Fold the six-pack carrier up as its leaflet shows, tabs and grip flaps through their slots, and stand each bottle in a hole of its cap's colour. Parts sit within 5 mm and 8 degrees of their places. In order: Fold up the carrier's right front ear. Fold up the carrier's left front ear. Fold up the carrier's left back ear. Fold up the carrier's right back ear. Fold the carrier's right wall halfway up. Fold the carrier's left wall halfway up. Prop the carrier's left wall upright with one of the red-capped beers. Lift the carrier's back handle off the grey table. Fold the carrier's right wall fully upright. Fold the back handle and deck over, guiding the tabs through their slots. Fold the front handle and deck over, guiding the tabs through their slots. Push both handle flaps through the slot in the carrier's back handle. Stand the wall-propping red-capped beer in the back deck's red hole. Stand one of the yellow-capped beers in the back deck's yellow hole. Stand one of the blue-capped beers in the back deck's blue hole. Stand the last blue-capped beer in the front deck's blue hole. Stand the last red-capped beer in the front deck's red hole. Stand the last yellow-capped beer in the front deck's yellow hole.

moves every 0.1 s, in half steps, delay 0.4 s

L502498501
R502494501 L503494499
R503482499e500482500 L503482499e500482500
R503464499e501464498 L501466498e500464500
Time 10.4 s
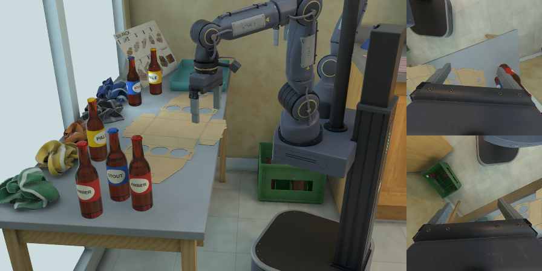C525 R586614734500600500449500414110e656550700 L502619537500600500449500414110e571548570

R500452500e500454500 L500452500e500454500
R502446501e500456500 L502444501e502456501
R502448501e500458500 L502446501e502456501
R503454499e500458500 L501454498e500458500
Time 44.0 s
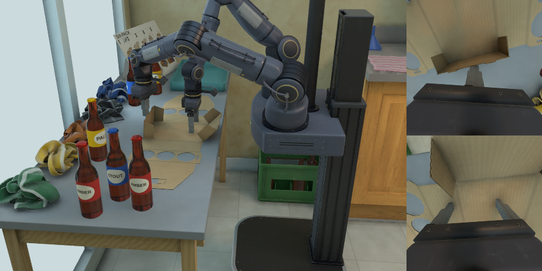C525 R488678647500600500485500401100e516550671 L442661640499600500454500411000e491574585

L507454405503494507500
L510464398503492507500
L511466400503492507510e544462423
L510468398502492508509e547466425
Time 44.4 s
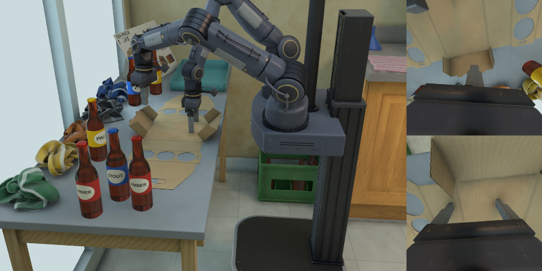C525 R488678647500600500485500401100e516550671 L442646632495600502457499410000e495564579

L509468399502494508517
L511468400503494507500
L510466398503492507526
L510468398501492506500
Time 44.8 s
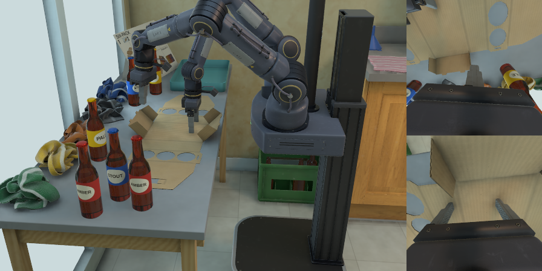C525 R488678647500600500485500401100e516550671 L444638611489599503462499407000e504553563

L510468398501492506514
L512468399502494508500
L512466399502494508509
L510466398503492507500
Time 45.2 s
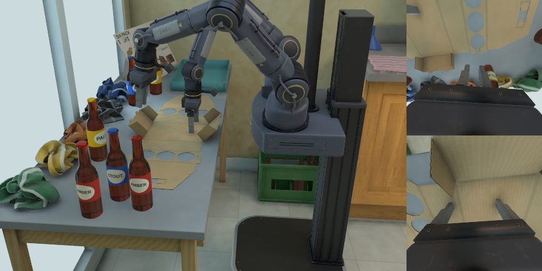C525 R488678647500600500485500401100e516550671 L446631589483598505467499405026e516546549

L509468399503492507510
L510466398502492508500
L510466398502492508509
L511466400502494508500
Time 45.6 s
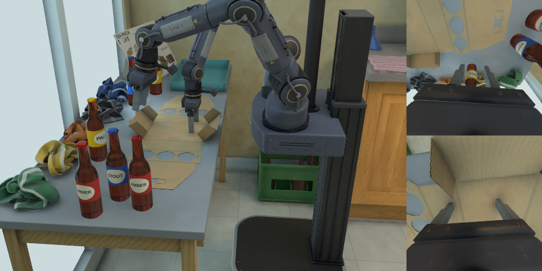C525 R488678647500600500485500401100e516550671 L448625568478597505472499404044e529541541

L511468400500494507500e534496482
L510474398500492507500
L510486398503492507500
L511500400503492507500
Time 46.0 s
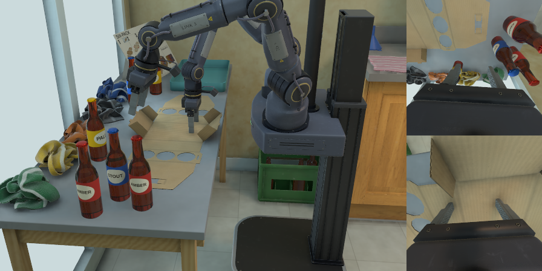C525 R488678647500600500485500401100e516550671 L449618546472596506478499403063e539538537

L509514409503494507500
L506518424501494506500
L507516444499496504500
L504510469
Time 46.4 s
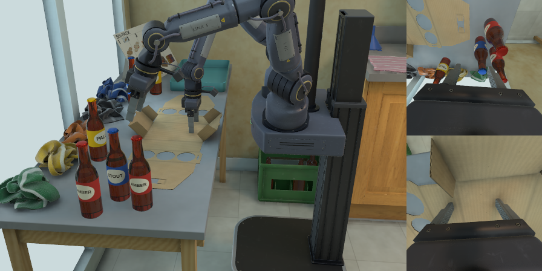C525 R488678647500600500485500401100e516550671 L451614524467594506483500402063e545538533

hold
hold
hold
hold
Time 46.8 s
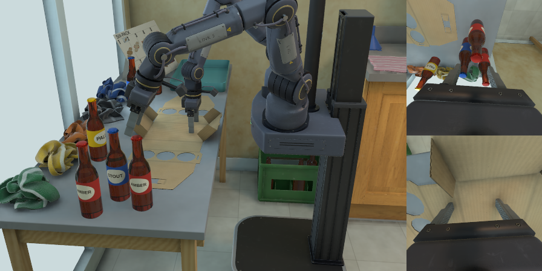C525 R488678647500600500485500401100e516550671 L452617510463593505486500401063e545541529

hold
L502496504
hold
L502496504
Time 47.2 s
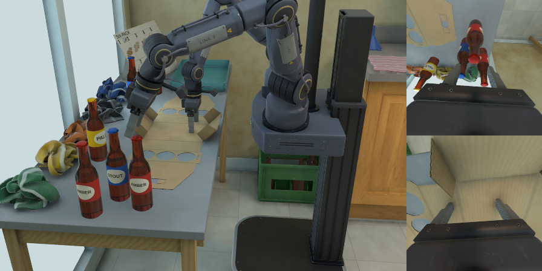C525 R488678647500600500485500401100e516550671 L452618509463593505486500401063e545541529

hold
hold
L502516504
L502534504
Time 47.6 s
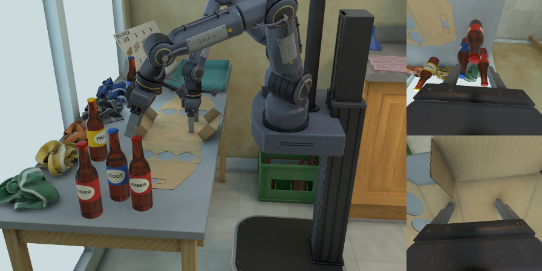C525 R488678647500600500485500401100e516550671 L452618509463593505486500401063e546541529

L502546504
L501542503
L503536502
L502526501
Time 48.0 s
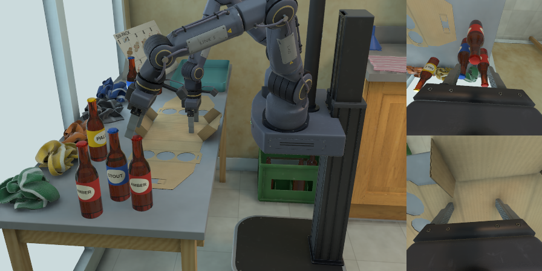C525 R488678647500600500485500401100e516550671 L452620510463593505486500401063e545541529

L502514501
hold
hold
L502496504502498501460
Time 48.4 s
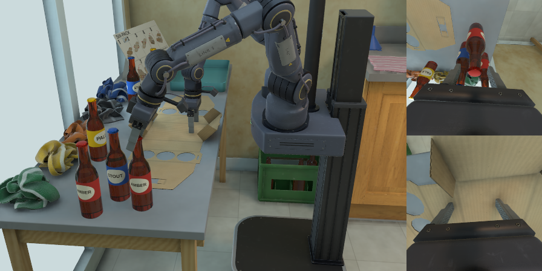C525 R488678647500600500485500401100e516550671 L452629510463593505486500401063e543543527

L502496504502498501460
L501498503500500500460
L502498501500502500460
L502498501500500500460
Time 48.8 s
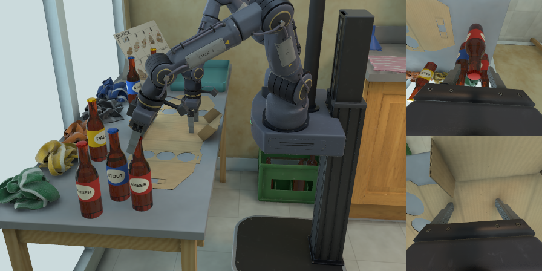C525 R488678647500600500485500401100e516550671 L452630510463593505486500401063e543544526

L502498501500500500468
L501494506
L502474511
L503448517
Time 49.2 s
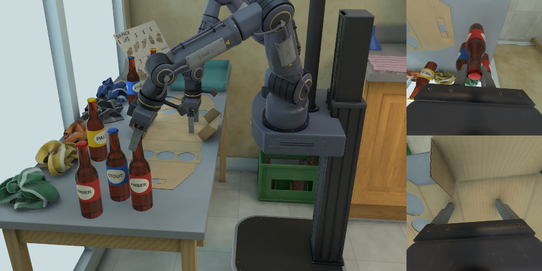C525 R488678647500600500485500401100e516550671 L452630510463593506486501401029e543544526

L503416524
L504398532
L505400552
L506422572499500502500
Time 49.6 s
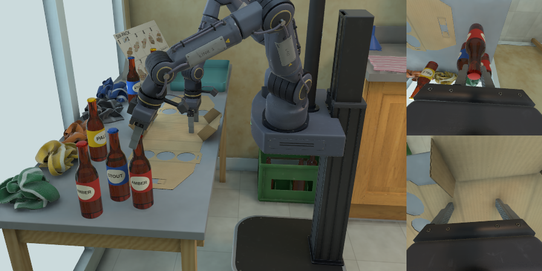C525 R488678647500600500485500401100e516550672 L453629510463593506486501401029e543543527

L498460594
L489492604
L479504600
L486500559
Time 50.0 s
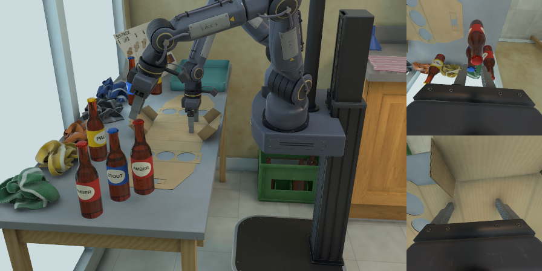C525 R488678647500600500485500401100e516550671 L453608519463593506486500401031e549537534

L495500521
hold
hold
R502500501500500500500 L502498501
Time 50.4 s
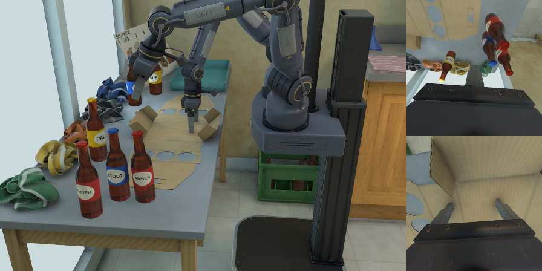C525 R488678647500600500485500401100e516550671 L450605539463593505486500401000e549534538

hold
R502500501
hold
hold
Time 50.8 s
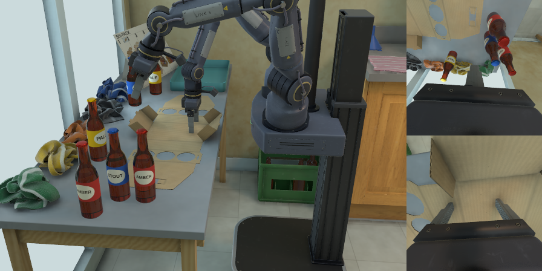C525 R488678647500600500485500401100e516550671 L450606540463593505486500401000e549534538

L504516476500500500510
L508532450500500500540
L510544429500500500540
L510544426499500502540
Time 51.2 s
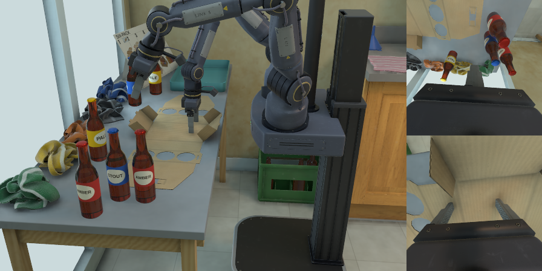C525 R488678647500600500485500401100e516550671 L450605540463593506486500401000e549534538

L510538434499500502540
L507528451498500499534
L505514475
L503504492
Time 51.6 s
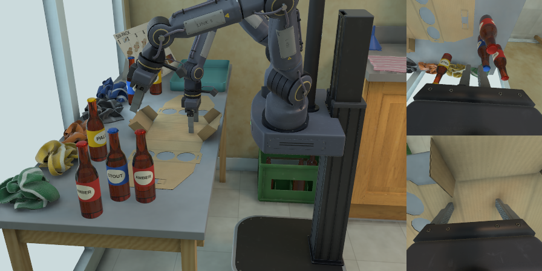C525 R488678647500600500485500401100e516550671 L451613528463593506486501401023e548535536

L503498502499500502500
hold
hold
L503516502
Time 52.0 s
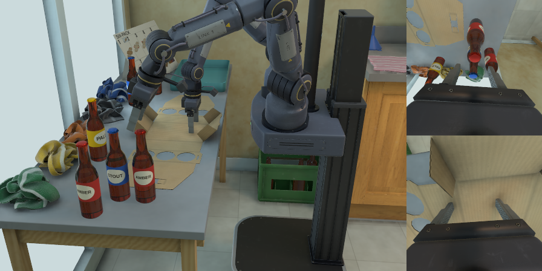C525 R488678647500600500485500401100e517550671 L452618519463593505486500401064e546538533

L504532501
L507542500
L508542503
L506536502
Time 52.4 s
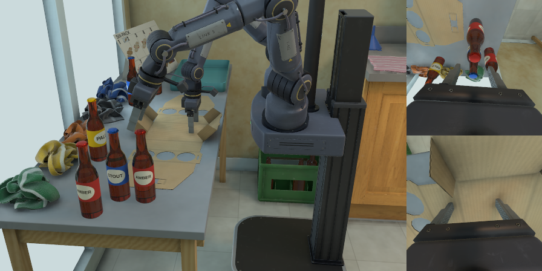C525 R488678647500600500485500401100e517550671 L452618520463593505486499401064e547538533

L506526502
L504512501
L503502502
hold
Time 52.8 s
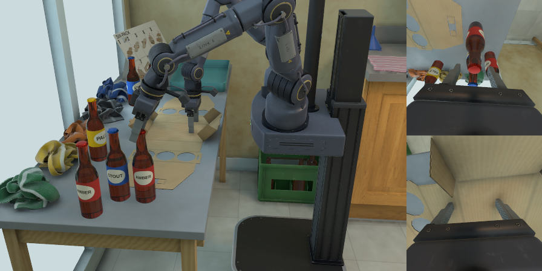C525 R488678647500600500485500401100e517550671 L453627520463593505486500401064e545539531

L502498504500500500460
L501498503502500501460
L502498501500500500460
hold
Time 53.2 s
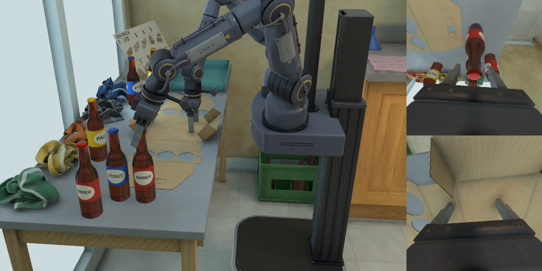C525 R488678647500600500485500401100e517550671 L453630519463593505486500401064e544540531

L503498502500500500500
L503496502500500500460
L503496502500500500462
hold
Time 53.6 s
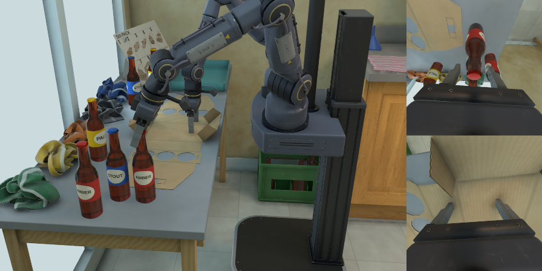C525 R488678647500600500485500401100e517550671 L453630519463593505486500401059e544540530

hold
hold
L502486504
L502464508
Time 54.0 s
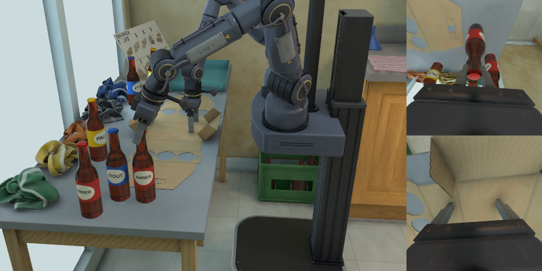C525 R488678647500600500485500401100e517550671 L453630519463593505486500401029e544540531

L501434516
L504404519
L504398529
L505408542
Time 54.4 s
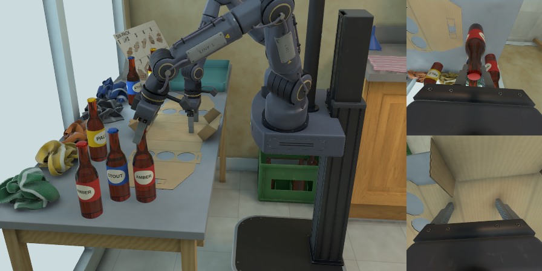C525 R488678647500600500485500401100e517550671 L454629520464593505486500401029e544540531

L496434565
L481466587
L469494598
L464500601502500501500
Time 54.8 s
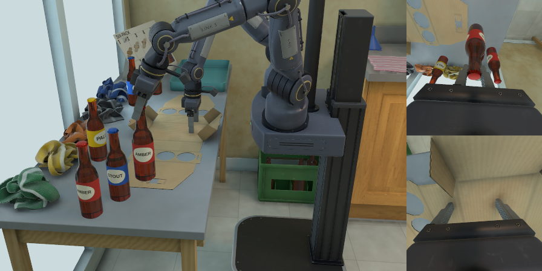C525 R488678647500600500485500401100e517550671 L454611525464593505486500401029e549536536

L464496601e457514499
L463494603
L461494602
L460494604
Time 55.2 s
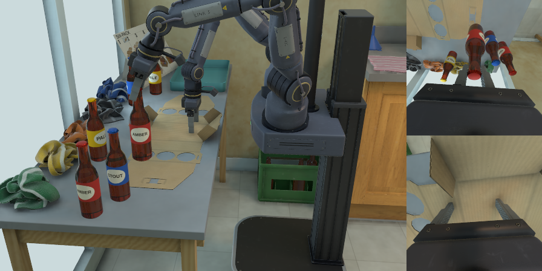C525 R488678647500600500485500401100e517550671 L449606542463593505486500401029e548534539

L462494600
L463494603
L464496601
L463496603
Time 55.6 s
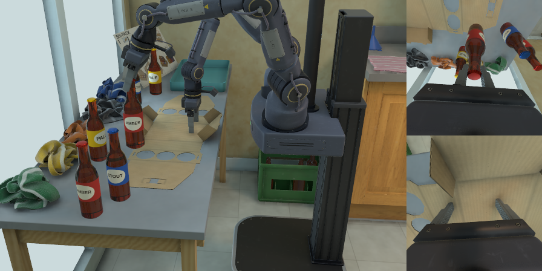C525 R488678647500600500485500401100e517550671 L440606563463593505486500401029e539537540

L462494600502500501500
L462494600
L462494600
L462496600
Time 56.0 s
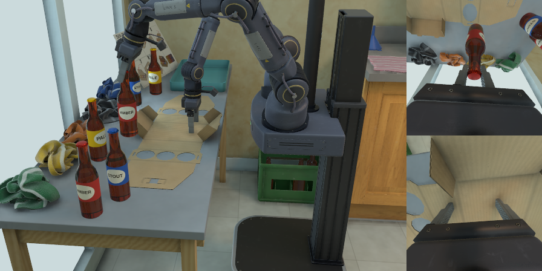C525 R488678647500600500485500401100e517550671 L432606585463593505486500401029e526540547

L462496600
L464500601
L468514588e453546572
L475536571e460546555
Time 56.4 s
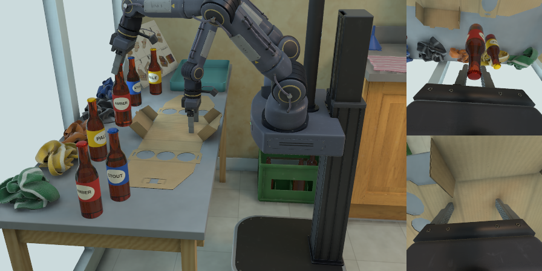C525 R488678647500600500485500401100e517550671 L423606606463593505486500401029e513545559

L485550546
L497550522
L504534505
L504512498
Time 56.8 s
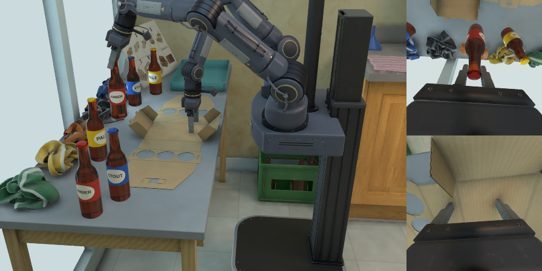C525 R488678647500600500485500401100e517550671 L416609625463593505487500401029e503554575

hold
hold
hold
hold
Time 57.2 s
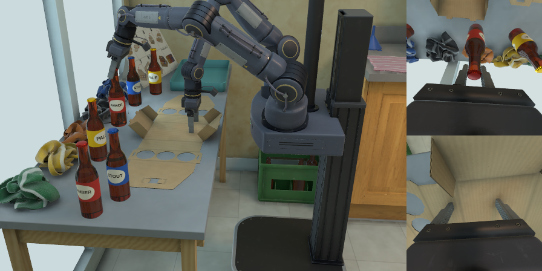C525 R488678647500600500485500401100e517550671 L414618630463593505486500401029e499558579

L504494498
hold
hold
hold
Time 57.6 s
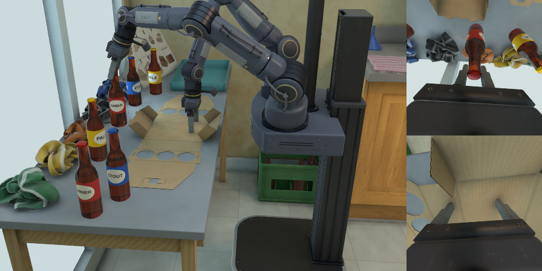C525 R488678647500600500485500401100e517550671 L414618630463593505486500401029e499559579

L521496498
L539498493
L551500489
L555504492
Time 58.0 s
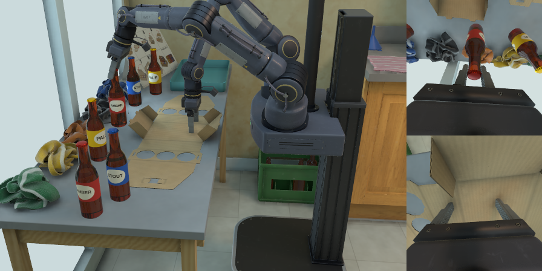C525 R488678647500600500485500401100e517550671 L414618630463593505486500401029e499558579

L551518494
L544530496
L531538497
L521534498
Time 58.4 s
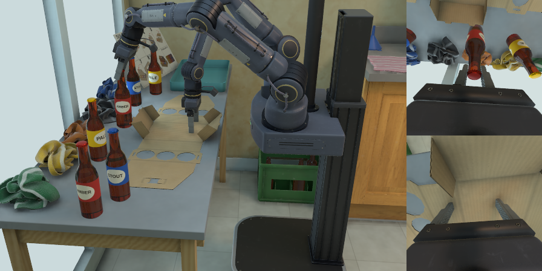C525 R488678647500600500485500401100e517550671 L422619628462592506486500401029e503554575

L514526497
L507518500498500499526
L504510501
L504500501
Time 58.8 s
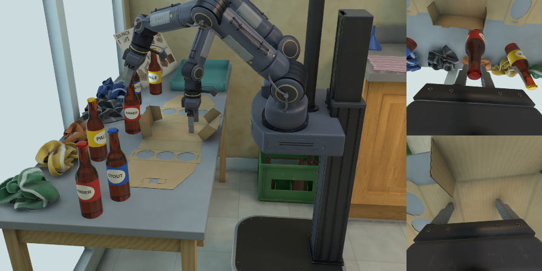C525 R488678647500600500485500401100e517550671 L429626627462592505486500401029e506550572

hold
hold
hold
L507500500
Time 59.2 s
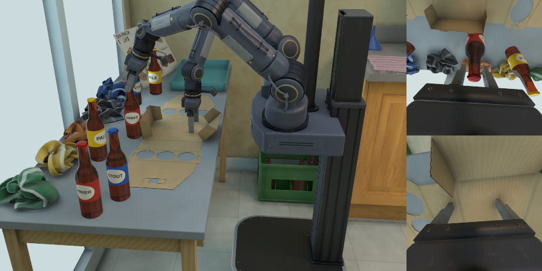C525 R488678647500600500485500401100e517550671 L430630627462593505486500401046e505550572

L532498496501500496500
L562498492500500490500e519484479
L590502487497500486500e527476472
L601514485497500483512
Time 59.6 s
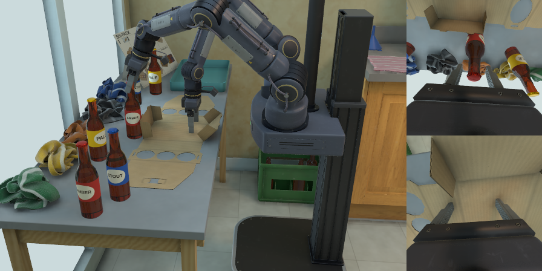C525 R488678647500600500485500401100e517550671 L430630627463593505486500401055e505550572

L588542478498500482500
L567572473498500482525
L552592470498500482500
L544596472498500482523
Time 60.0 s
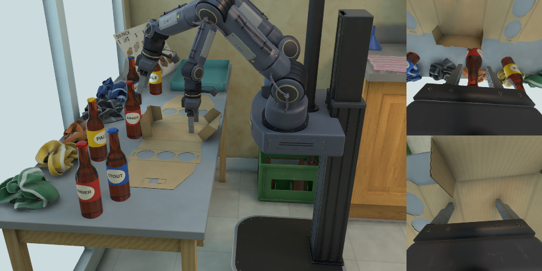C525 R488678647500600500485500401100e517550671 L444631625470595504486500401055e509547568

L542600471496500481500
L538596473497500483508
L532596478499500484500e460550499
L523590484497500486500e457556502
